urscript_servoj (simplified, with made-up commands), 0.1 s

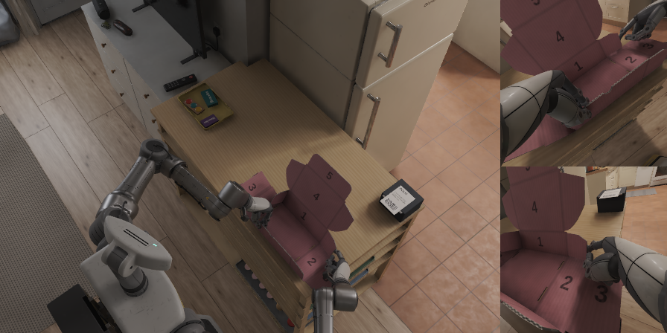R joints 30 53 -42 106 64 -40 57, 636 -176 839, -14 70 -70, 99 9 -11, 0, tips 27 85 102, 31 119 131, 5 43 72, -11 40 64. L joints 53 50 -69 126 39 -71 80, 555 77 879, -16 -17 -97, -97 22 12, 0, tips 17 -41 134, 26 -55 136, 5 -52 132, -11 -47 60. Torso joints 711. Base. Camera 29 -564 2549, 33 44 -84, 78 -63 -2
right: servoj([0.5174, 0.9228, -0.7411, 1.8576, 1.1232, -0.6908, 0.9912])
right: rq_move(255)
right: set_thumb([0.027, 0.085, 0.102])
right: set_index([0.031, 0.119, 0.131])
right: set_middle([0.005, 0.043, 0.072])
right: set_ring([-0.011, 0.040, 0.064])
left: servoj([0.9230, 0.8810, -1.2048, 2.2041, 0.6893, -1.2306, 1.3996])
left: rq_move(255)
left: set_thumb([0.017, -0.041, 0.134])
left: set_index([0.026, -0.055, 0.136])
left: set_middle([0.005, -0.052, 0.132])
left: set_ring([-0.011, -0.047, 0.060])
set_torso([0.711])
set_base([0.000, 0.000, 0.0000])

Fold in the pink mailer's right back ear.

right: servoj([0.4444, 0.8943, -0.7148, 2.0134, 0.8313, -0.8226, 1.2755])
right: set_thumb([0.028, 0.085, 0.102])
right: set_index([0.031, 0.119, 0.130])
right: set_middle([0.006, 0.043, 0.069])
left: servoj([0.9133, 0.8740, -1.2171, 2.1906, 0.6856, -1.2200, 1.3876])
left: set_thumb([0.023, -0.084, 0.110])
left: set_index([0.018, -0.031, 0.124])
left: set_middle([0.005, -0.040, 0.124])
set_base([0.000, 0.000, 0.0002])
